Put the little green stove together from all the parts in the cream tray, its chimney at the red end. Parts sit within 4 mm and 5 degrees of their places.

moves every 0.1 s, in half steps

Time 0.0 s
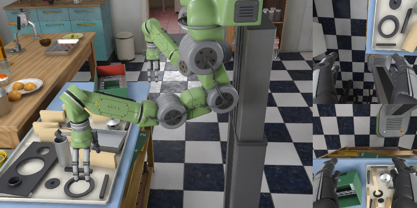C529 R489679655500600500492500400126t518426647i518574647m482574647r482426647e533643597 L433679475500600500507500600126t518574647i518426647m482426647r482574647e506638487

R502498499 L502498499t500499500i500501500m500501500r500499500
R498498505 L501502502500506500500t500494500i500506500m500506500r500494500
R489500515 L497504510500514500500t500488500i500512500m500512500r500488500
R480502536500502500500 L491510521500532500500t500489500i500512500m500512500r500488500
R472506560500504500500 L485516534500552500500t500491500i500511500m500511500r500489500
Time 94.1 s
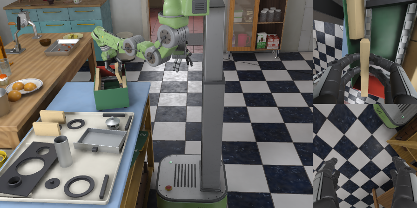C529 R538743823500600499424500435126t518426647i518574647m482574647r482426647e528683747 L428703732529595506405530489015t518515645i518484645m482485645r482516645e466645674

L527502500
L523506499
L515512499
L507514497
L502510499
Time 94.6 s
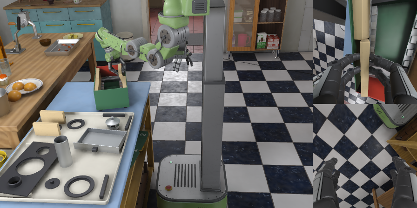C529 R538743823500600499424500435126t518426647i518574647m482574647r482426647e528683747 L433706733529596506405530489015t518515645i518484645m482485645r482516645e469648674

hold
L502500499
hold
hold
hold
L503498497t500489495i500518492m500517492r500482492
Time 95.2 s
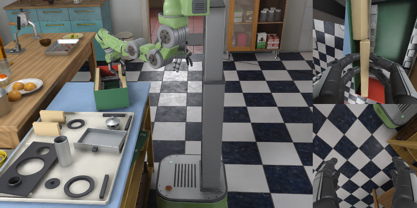C529 R538743823500600499424500435126t518426647i518574647m482574647r482426647e528683747 L433707733529595506405530489015t518515645i518484645m482485645r482516645e469649674

Lt500501500i500501500m500501500r500499500
Li500499500m500499500r500501500
Lt500501500i500499500m500499500
L500494498
L500490498
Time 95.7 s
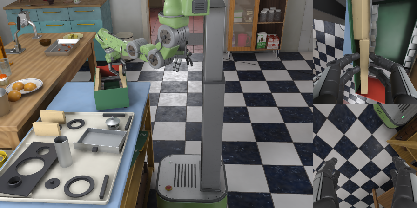C529 R538743823500600499424500435126t518426647i518574647m482574647r482426647e528683747 L433707733529595506405530489020t518517645i518481646m482481646r482517645e469649673

L499486496
L501484496i500502499
L503486497t500501500i500501500m500499500r500501500
L502490499t500502501i500499501r500502501
L502494499t500502501i500498501m500498501
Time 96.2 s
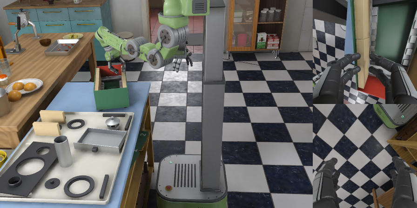C529 R538743823500600499424500435126t518426647i518574647m482574647r482426647e528683747 L433704733529595506405530489020t518518646i518482646m482482646r482518646e469647673

Lt500502501m500498501r500502501
hold
hold
L501486496t500506500i500494500m500494500r500506500
L497472493500498502500t500507500i500492500m500493500r500508500
L480458481500492502500
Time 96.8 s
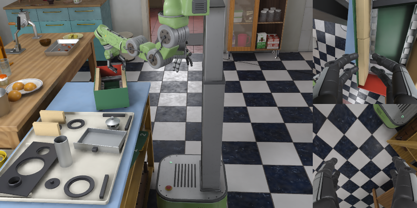C529 R538743823500600499424500435126t518426647i518574647m482574647r482426647e528683747 L432700732528596506405529488033t518525646i518475646m482475646r482524646e469645673

L459454466498486501500t500503500
L434464448497478503500
L419480432497472503500m500499500
L414492421497468503500
L415496415497466505500
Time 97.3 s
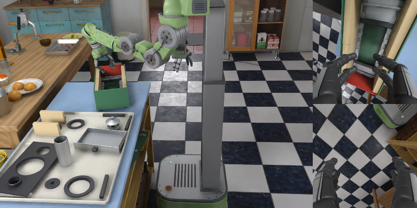C529 R538743823500600499424500435126t518426647i518574647m482574647r482426647e528683747 L413694717524596510410526466038t518527647i518473646m482473647r482527646e461640667

Re500498502 L420498412495466505500e464504459
L425498409495468505500
L427498405495468503500
L430498402495468503500
L433498398495468505500
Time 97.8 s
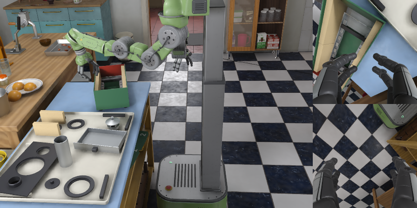C529 R538743823500600499424500435126t518426647i518574647m482574647r482426647e528683747 L393694693519597512423522440038t518527647i518473646m482473647r482527646e453640655

L438498393495466505500
L445498391495466505500
L450498388495468503500
L455498385495468503500
L458498381495468503500
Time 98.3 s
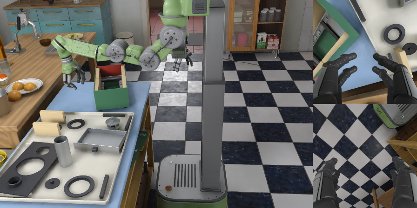C529 R538743823500600499424500435126t518426647i518574647m482574647r482426647e528683747 L379694664512598513443518420038t518527647i518473646m482473647r482527646e447639642

Re500498500 L464500381495466503500e486508445
L469498378495466503500
L475498377495468503500
L479498376495468503500
L486500376493468503500
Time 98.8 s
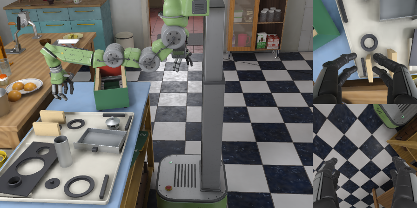C529 R538743823500600500424500435126t518426647i518574647m482574647r482426647e528682747 L371694633507599512469514406038t518527647i518473646m482473647r482527646e444639627

L490498375493466503500
L497498372493466503500
L501500371495468503500
L507500370493468503500
L513498372494468501500
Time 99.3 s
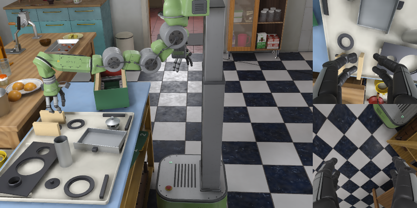C529 R538743823500600500424500435126t518426647i518574647m482574647r482426647e528682747 L370694603503600509495509401038t518527647i518473646m482473647r482527646e444639612

L519498373494466501500
Re500498500 L525498372494466501500e511504443
L531498374494468501500
L537498375496468501500
L543498376494468501500
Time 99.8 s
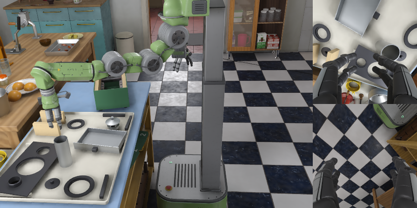C529 R538743823500600500424500435126t518426647i518574647m482574647r482426647e528682747 L378694567500600505527505404038t518527647i518473646m482473647r482527646e447638597

L547500377494466501500
L548500388494468501500
L547502402496472501500
L539510427496480499500
L527512453496488499500
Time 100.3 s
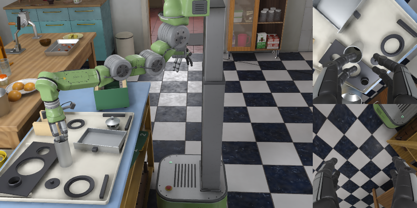C529 R538743823500600500424500435126t518426647i518574647m482574647r482426647e528682747 L388696542500600501549501413038t518527647i518473646m482473647r482527646e452638585

L515510479498494500500
L506506491
hold
hold
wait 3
L503498503
